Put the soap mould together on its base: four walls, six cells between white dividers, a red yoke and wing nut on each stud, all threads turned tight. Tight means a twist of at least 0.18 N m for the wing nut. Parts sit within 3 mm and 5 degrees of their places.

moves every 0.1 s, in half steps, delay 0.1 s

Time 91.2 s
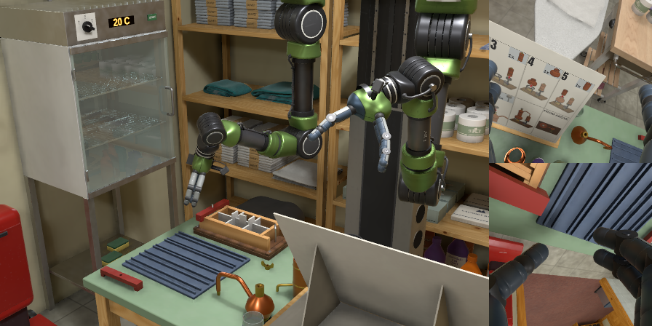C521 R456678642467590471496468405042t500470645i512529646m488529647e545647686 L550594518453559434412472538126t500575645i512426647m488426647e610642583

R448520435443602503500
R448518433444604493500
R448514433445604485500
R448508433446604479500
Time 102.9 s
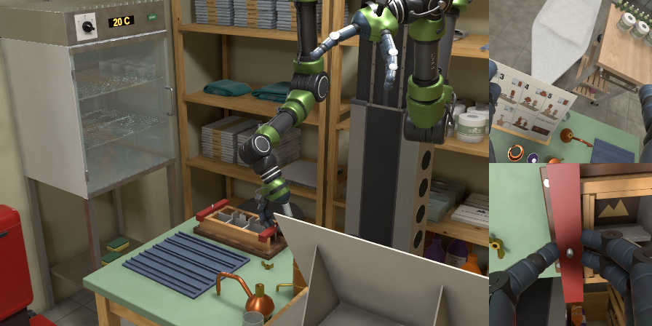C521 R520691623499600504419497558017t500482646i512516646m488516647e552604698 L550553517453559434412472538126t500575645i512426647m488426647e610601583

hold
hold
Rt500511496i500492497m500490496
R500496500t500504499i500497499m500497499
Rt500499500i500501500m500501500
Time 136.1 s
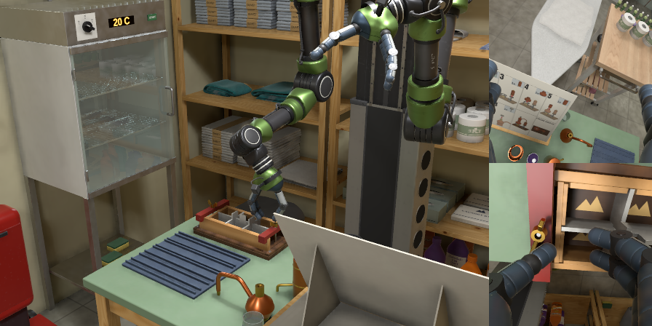C521 R516686629499600501410499545029t500479645i512525646m488525647e555604698 L550553518453559434412472538126t500575645i512426647m488426647e610601583

R500502460t500493501
R479500462t500492501
R464500475t500492501
R456500494t500495501
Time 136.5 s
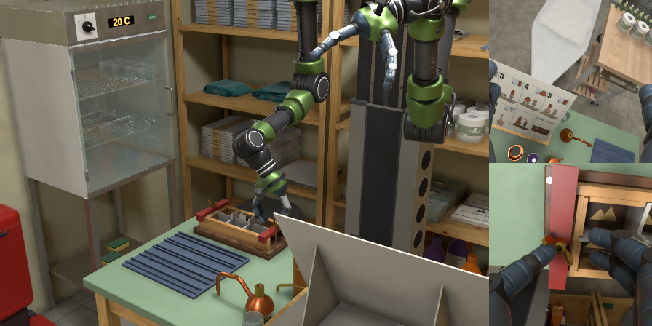C521 R517686624500600501410499544033t500475645i512525646m488525647e551604696 L550553518453559434412472538126t500575645i512426647m488426647e610601583

R460500516
R473498534t500501500
R492498543t500504500
R510500545t500506499
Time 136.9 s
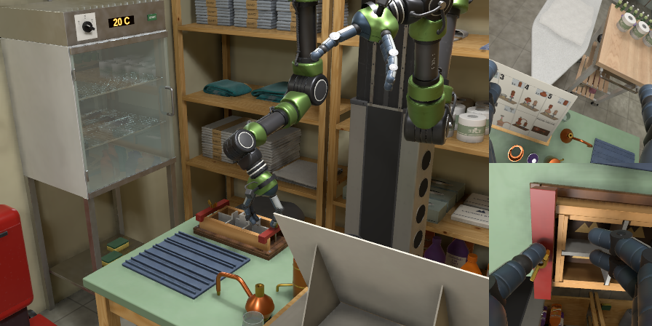C521 R510686624500600501410500544040t500468646i512525646m488525647e550605692 L550553517453559435412472538126t500575645i512426647m488426647e610601583

R528502539t500507499
R542502526t500506499
R546500506500498500500
R544500486
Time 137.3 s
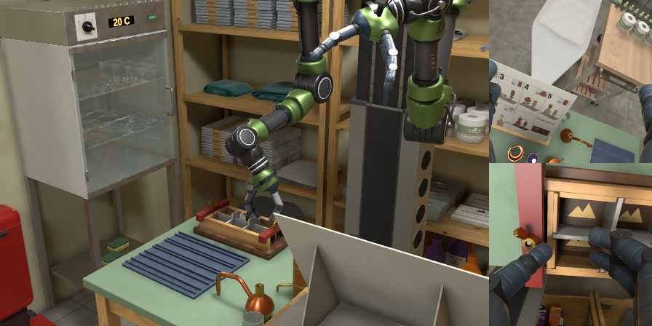C521 R512686630500600500411499545032t500476645i512525646m488525647e554604696 L550553517453559434412472538126t500575645i512426647m488426647e610601583

R531500471t500498500
R516502461t500496501
R496502459t500494501
R477500464t500492502
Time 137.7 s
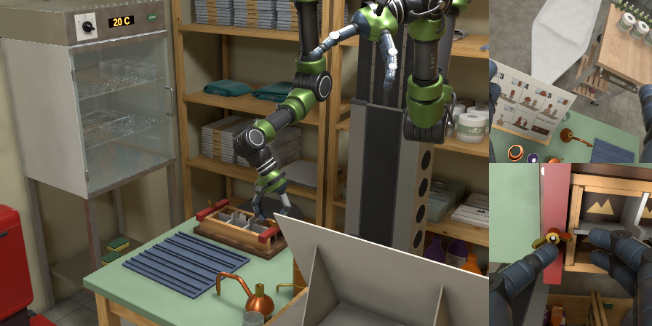C521 R518686627500600501410499544027t500481644i512525646m488525647e553604698 L550553518453559434412472539126t500575645i512426647m488426647e610601583

R464500477t500489502
R457500490t500488503
R459502508t500492502
R473502530
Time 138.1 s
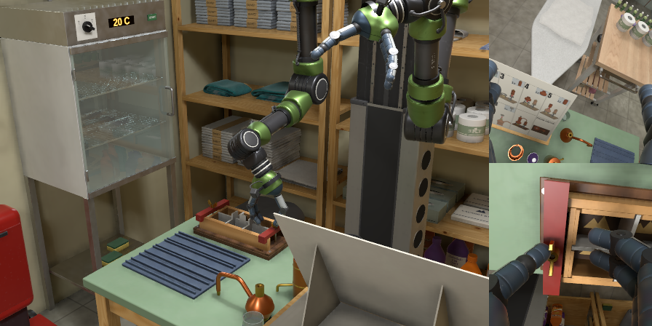C521 R513686623500600500410500544038t500470646i512525646m488525647e550605693 L551553518453559434412472538126t500575645i512426647m488426647e610601583

R492500541t500502500
R512500545t500505499
R530502541t500507499
R549502531t500507499
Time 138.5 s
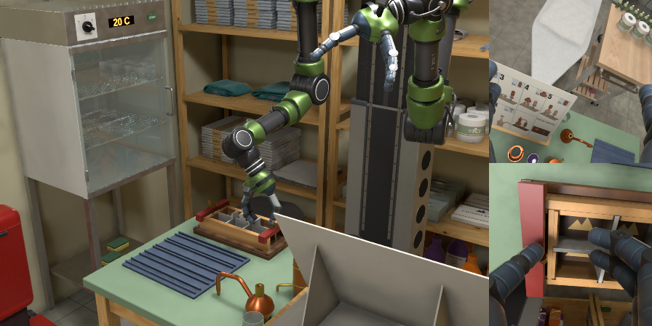C521 R509686626499600499411500545041t500467647i512525646m488525647e552605694 L550553517453559435412472538126t500575645i512426647m488426647e610601583

R549502509t500505499
R544502484t500502500
R532502477
R520502480t500497501
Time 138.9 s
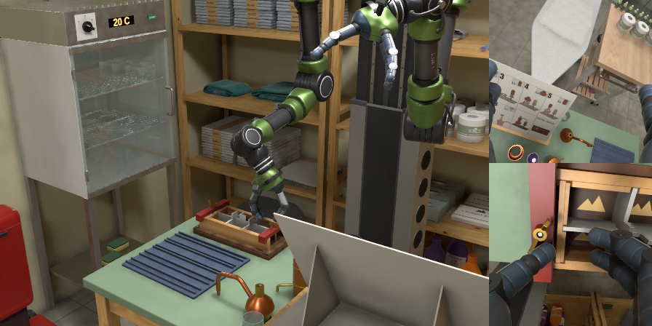C521 R516686629499600500410499544030t500478645i512525646m488525647e555604698 L550552518453559434412472539126t500575645i512426647m488426647e610601583

Rt500495501
hold
Rt500496501
Rt500496501
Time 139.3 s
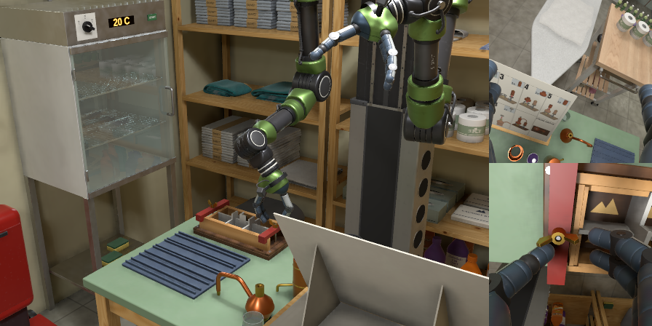C521 R519687627500600501410500544032t500476645i512525646m488525647e554604699 L550553517453559434412472538126t500575645i512426647m488426647e610601583

R500498500
R495498487
R488498475t500498500
R479500470
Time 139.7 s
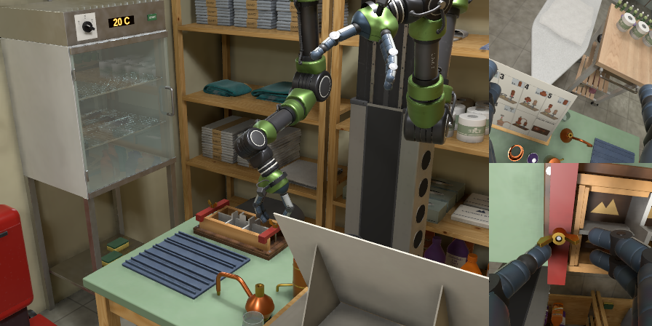C521 R518686626500600501410500544035t500473646i512525646m488525647e553604698 L550553518453559434412472538126t500575645i512426647m488426647e610601583

R470500475t500499500
R467500489
R468498501t500502499
R475498512t500504499
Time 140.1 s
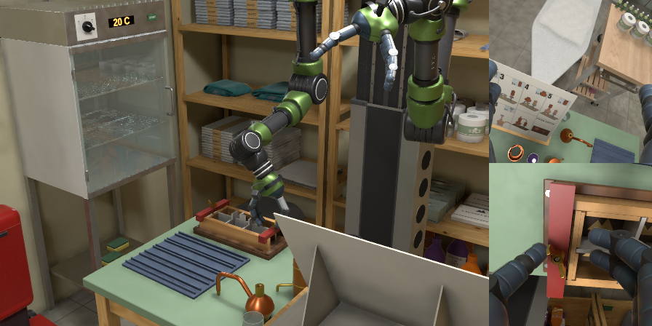C521 R514686622500600500410500544038t500470646i512525646m488525647e550605694 L550553517453559434412472538126t500575645i512426647m488426647e610601583

R479498514
R484500517t500508499
R489500515t500510498
R493500513t500512498
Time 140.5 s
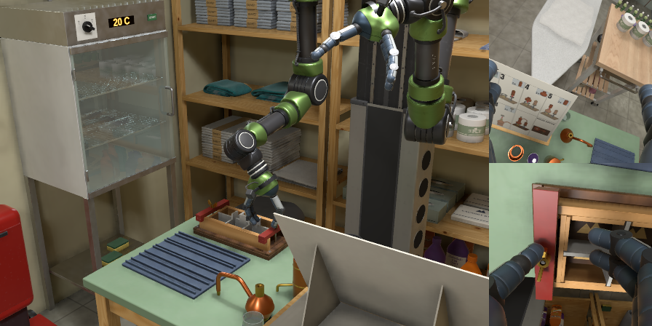C521 R511686623500600500410500544042t500466647i512525646m488525647e550605692 L551553517453559434412472538126t500575645i512426647m488426647e610601583

R495500512t500514497
Rt500516497
Rt500517497
Rt500518496
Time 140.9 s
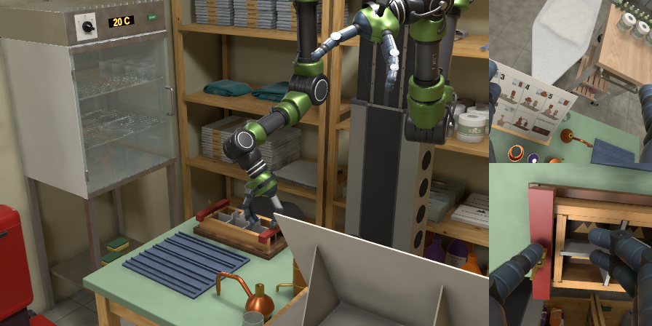C521 R510686623500600500410500544042t500466646i512525646m488525647e550605692 L551553517453559435412472538126t500575645i512426647m488426647e610601583

Rt500519496
Rt500514496i500506500m500505500
R500500504t500505497i500514500m500514500
R502500496t500502497i500515500m500514500
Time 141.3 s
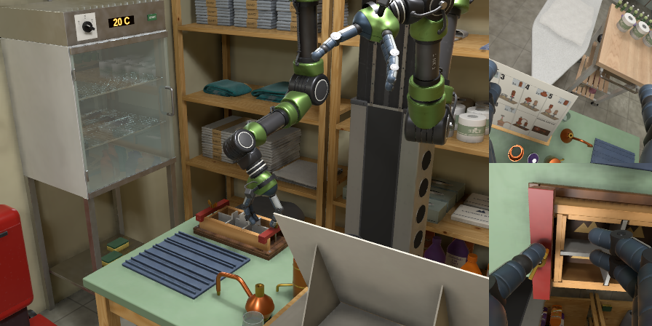C521 R510686624500600500410500544041t500468646i512526646m488526647e550605692 L551553517453559435412472538126t500575645i512426647m488426647e610601583

R507500493t500500498
R509498491t500498499
R511492493t500496500
R508482497t500493501
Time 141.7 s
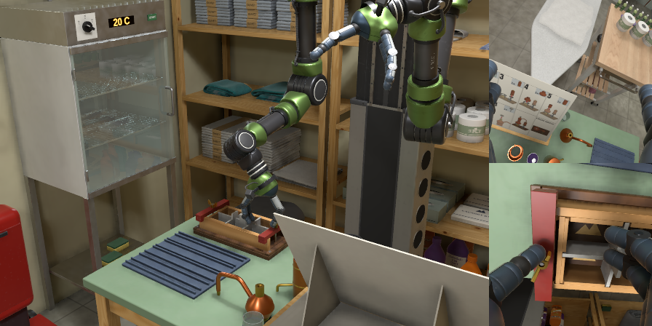C521 R511686623500600500410499544055t500467644i512540646m488539647e549605692 L550553518453559434412472539126t500575645i512426647m488426647e610601583

R504466498t500493501m500501500
R504452502
R503428514t500497501
R505406529
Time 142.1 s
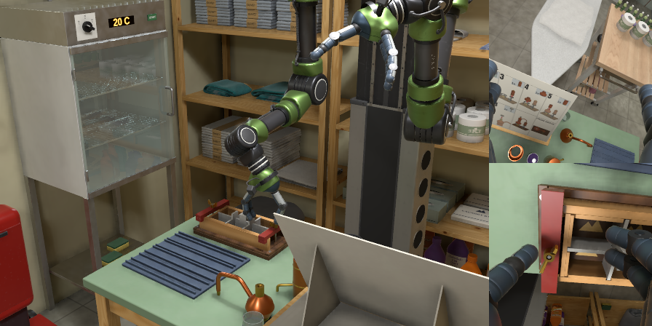C521 R512682622500600500410500544063t500460645i512540646m488540647e550605693 L550553517453559434412472538126t500575645i512426647m488426647e610601583

R506392541
R510392547
R508412541
R507436531
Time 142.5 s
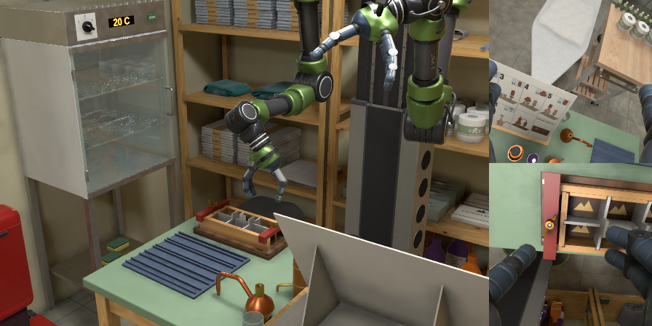C521 R513665627500600500410500544065t500458646i512540646m488540647e555604698 L550553517453559434412472539126t500575645i512426647m488426647e610601583

R504464518
R501482510
hold
hold
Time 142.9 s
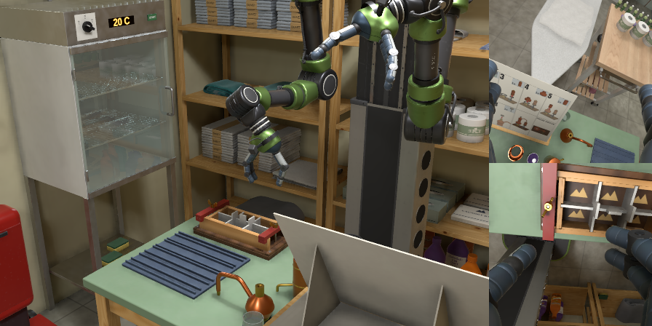C521 R513657631500600500410500544065t500458646i512540646m488540647e558603700 L550553517453559434412472538126t500575645i512426647m488426647e610601583

R502500502
hold
hold
hold
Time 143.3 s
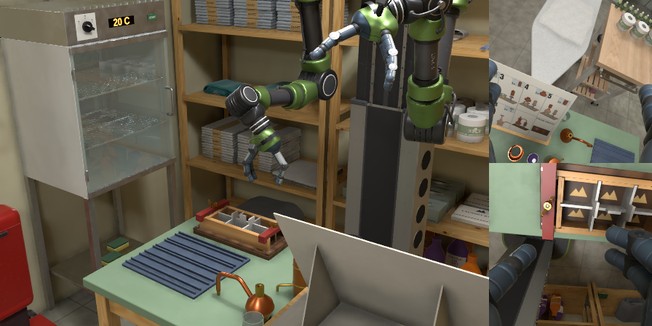C521 R513656631500600500410500544065t500458646i512540646m488540647e558603700 L550553517453559434412472538126t500575645i512426647m488426647e610601583

hold
hold
hold
hold
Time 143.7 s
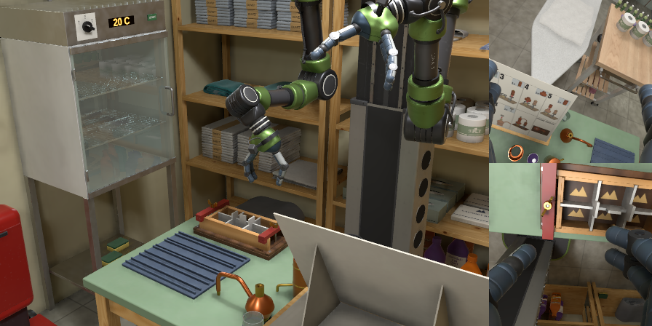C521 R513656631500600500410500544065t500458646i512540646m488540647e558603700 L550553517453559434412472538126t500575645i512426647m488426647e610601583

done
